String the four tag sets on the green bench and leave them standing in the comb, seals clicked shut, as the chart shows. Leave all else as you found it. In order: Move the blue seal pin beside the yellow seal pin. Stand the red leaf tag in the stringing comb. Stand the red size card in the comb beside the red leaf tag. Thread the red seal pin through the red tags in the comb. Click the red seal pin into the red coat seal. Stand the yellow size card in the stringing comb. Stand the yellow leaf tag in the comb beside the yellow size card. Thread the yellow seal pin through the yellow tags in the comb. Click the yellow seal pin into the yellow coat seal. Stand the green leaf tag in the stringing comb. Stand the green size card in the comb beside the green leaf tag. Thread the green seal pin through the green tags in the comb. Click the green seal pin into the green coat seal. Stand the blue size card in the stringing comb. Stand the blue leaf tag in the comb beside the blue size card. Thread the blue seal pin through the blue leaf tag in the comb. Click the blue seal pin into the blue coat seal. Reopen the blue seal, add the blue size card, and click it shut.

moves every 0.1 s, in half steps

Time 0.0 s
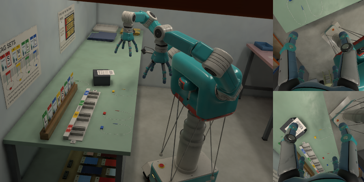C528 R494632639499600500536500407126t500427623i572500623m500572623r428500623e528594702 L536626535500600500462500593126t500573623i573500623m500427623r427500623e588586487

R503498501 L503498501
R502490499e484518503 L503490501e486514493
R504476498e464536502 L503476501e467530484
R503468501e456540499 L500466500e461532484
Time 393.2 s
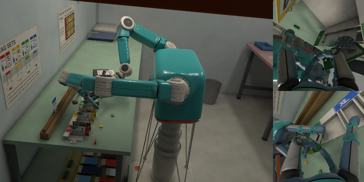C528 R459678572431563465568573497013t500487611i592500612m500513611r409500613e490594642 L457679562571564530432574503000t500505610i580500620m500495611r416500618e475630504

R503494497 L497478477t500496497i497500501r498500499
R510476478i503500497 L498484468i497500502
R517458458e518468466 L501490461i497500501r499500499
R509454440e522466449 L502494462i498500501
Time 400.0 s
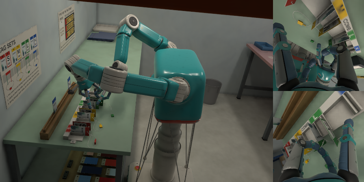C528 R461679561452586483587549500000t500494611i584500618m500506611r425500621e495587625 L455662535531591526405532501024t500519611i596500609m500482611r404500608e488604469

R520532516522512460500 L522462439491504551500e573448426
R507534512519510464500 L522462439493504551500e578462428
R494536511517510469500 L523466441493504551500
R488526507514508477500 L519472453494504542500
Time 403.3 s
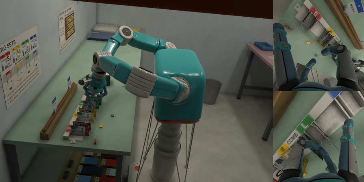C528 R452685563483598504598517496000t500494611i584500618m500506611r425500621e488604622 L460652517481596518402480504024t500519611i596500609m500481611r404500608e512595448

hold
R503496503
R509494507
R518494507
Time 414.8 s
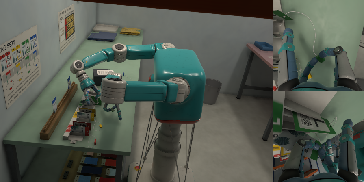C528 R456680559555572458574435486000t500494612i583500619m500506611r425500622e483633626 L480688545495598520574490566010t500511610i583500619m500488610r420500620e487615466

L494484492531432502500i497500501r504500502e533506445
L492488492532432504500e531514450
L491490493532432504500i497500502r503500502e527522456
L487490495533430501500i496500502r502500501e522526469
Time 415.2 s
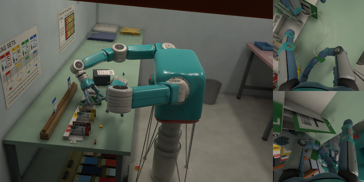C528 R456680559555572458574435486000t500494612i583500619m500506611r425500622e483633626 L477685544475589538527469591010t500511610i580500620m500488610r424500622e494618455

L481490497533430501500
L478492499533432501500i499500500
L472490501534432503500i499500500
L468490502534430503500i498500500
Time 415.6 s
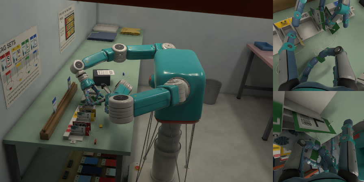C528 R456680559555572458574435486000t500494612i583500619m500506611r425500622e483633627 L472684544456580541487449585010t500511610i577500621m500488610r425500622e496626451

L466490506535430500500
L463488509535432500500e479550526
L462488512533432501500e471546538
L464490513530434500500e468546548
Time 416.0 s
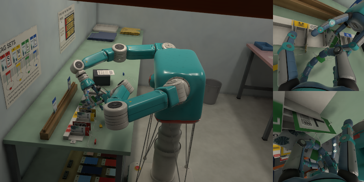C528 R456680559555572458574435486000t500494612i583500619m500506611r425500622e483633626 L462681546434569530447429547010t500511610i575500622m500488610r425500622e492637457

L468492516529442501500e471546554
L470494517524450501500e473538555
L476498515518462501500
L484498513512474502500
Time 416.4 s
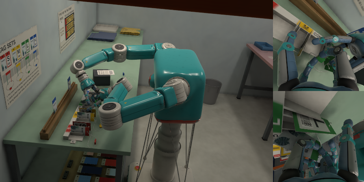C528 R456680559555572458574435486000t500494612i583500619m500506611r425500622e483633626 L455681549426565516437424515010t500511610i575500622m500488610r425500622e486645468

L494498507
hold
hold
Rt500508493m500488491r499500499 L500498500500498506500t500494496i502500500m500510493r499500499
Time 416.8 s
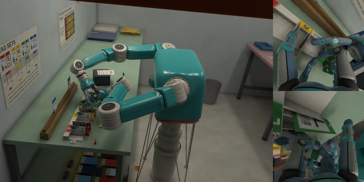C528 R456680559555572458574435486000t500494612i583500619m500506611r425500622e483633626 L454681549425564515437423512010t500511610i575500622m500488610r425500622e485647470

Rt500513488i503500498m500481483r497500498 L498500501500496511500t500489492i504500499m500517486r497500498
Rt500517484m500476476 L498502501501496513500t500485487i502500499m500523479
Ri502500499m500476475r499500500 L497500499501496513500r499500500
Rr501500501 L498500501501496513500t500484487i498500501r501500501e493490509
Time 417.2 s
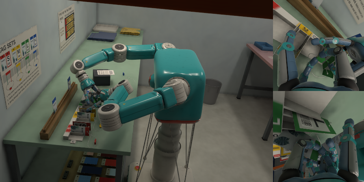C528 R456680559555572458574435486000t500495611i585500618m500506611r422500621e483633626 L453682549419557513444418509009t500511610i577500621m500489610r422500621e485649471

L499500503501498513500e487464514
Rr502500501 L500500506501498513500r502500501e477430527
L498500501500496511500e475410532
L498498496500498506500e487436525
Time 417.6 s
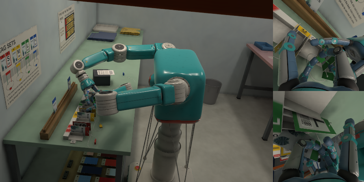C528 R456680559555572458574435486000t500495611i585500618m500506610r424500622e483633626 L453682550414550511451413508009t500511610i576500622m500488611r424500622e481636477

hold
L501496497
hold
hold
hold
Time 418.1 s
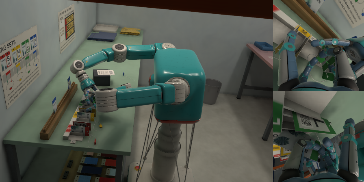C528 R456680559555572458574435486000t500495611i585500618m500506610r424500622e483633626 L452682549414549511451413507009t500511611i576500622m500488611r424500622e480632477

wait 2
L501496502
L500492504
L500492504
L500496504
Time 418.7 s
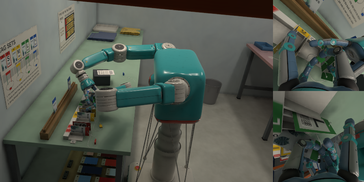C528 R456680559555572458574435486000t500495611i585500618m500506610r424500622e483633626 L452681550414549511451413507009t500511611i576500622m500488611r424500622e480632478

R501498497 L502496504
L502496506t500485487m500524478
R502496499 L502496506
L502498506
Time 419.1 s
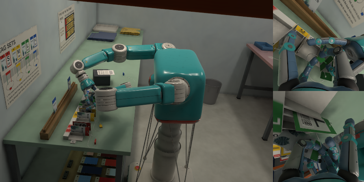C528 R456680559555572458574435486000t500495611i585500618m500506610r424500622e483633626 L452681551414549511451413507009t500511611i576500622m500488611r424500622e480632479

L503498507
L503498507
L503496507
L504496509
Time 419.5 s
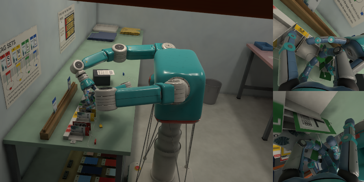C528 R456680559555572458574435486000t500495611i585500618m500506610r424500622e483633626 L452681552414549511451413507009t500511611i576500622m500488611r424500622e479633480

L503498507500500500500
hold
hold
hold
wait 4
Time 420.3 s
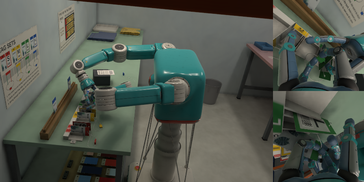C528 R456680559555572458574435486000t500495611i585500618m500506610r424500622e483633626 L452681552414549511451413507009t500511611i576500622m500488611r424500622e479633481

L503496503498496501500
L503496503498492501500
L504498505
R502498495 L503498507
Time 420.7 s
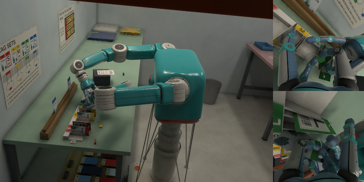C528 R456680560555572458574435486000t500495611i585500618m500506610r424500622e483633626 L452681552413549507451413506009t500511611i576500622m500488611r424500622e478634483

L504498509e496490517
R501496493 L505496513e495484519
L504496514e495484515
R502496490 L505498513e495488515
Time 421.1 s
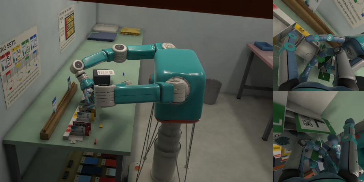C528 R455680560555572458574435486000t500495610i585500618m500505610r424500622e483633625 L452681553413549507452413506009t500511611i576500622m500488611r424500622e478631485

Le497494512
hold
hold
hold
R504496494 L504498505
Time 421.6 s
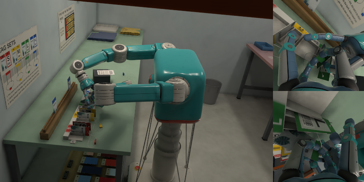C528 R455680559555572458574435486000t500495611i585500617m500505610r424500622e483633625 L452681554413549507452413506009t500511611i576500622m500489611r424500622e478630486

R505496496 L504498500
L504498498
L503498497
R502496499
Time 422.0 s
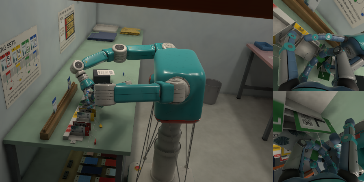C528 R456680559555572458574435486000t500495611i585500617m500505610r424500622e483633625 L453681553413549507452413506009t500511611i576500622m500489611r424500622e478630485

L501498497
hold
hold
hold
R503498501
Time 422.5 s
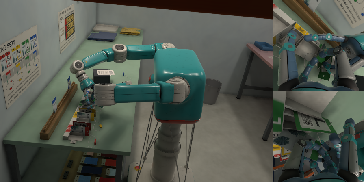C528 R456680559555572458574435486000t500495611i585500617m500505610r424500622e483633625 L453681553413549508451413506009t500511611i576500622m500489611r424500622e478630485

L501498497
hold
hold
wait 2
L503498501
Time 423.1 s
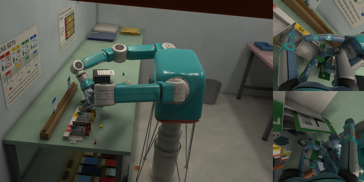C528 R456680559555572458574435486000t500495611i585500617m500505610r424500622e483633626 L453681553413549508451413506009t500511611i576500622m500489611r424500622e478630485

Rm500477478 L502498504
Rt500511489i503500498m500483484r495500497
Rt500501496i505500496m500496495r488500493
Rt500493500i510500492m500506500r481500487 L503496501
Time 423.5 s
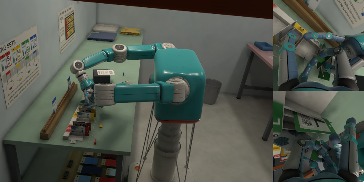C528 R456680559555572458574435486000t500493610i587500616m500506610r417500618e483633626 L453681554413549507451413506009t500511611i576500622m500489611r424500622e478630485

Rt500493500m500508501
Rt500493501i508500493m500508502r489500492
Rt500497501i506500495r496500497
Ri503500497r498500499
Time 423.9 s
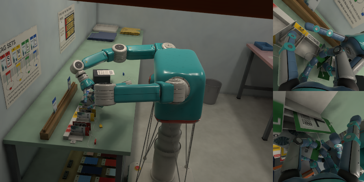C528 R456680559555572458574435486013t500487611i594500611m500513611r404500609e483633626 L453681554413549507451413506009t500511611i576500622m500489611r424500622e478630486

R503496501i503500497
R500492504498502501500m500499500
R496488510496504502500
R495488513496504500500
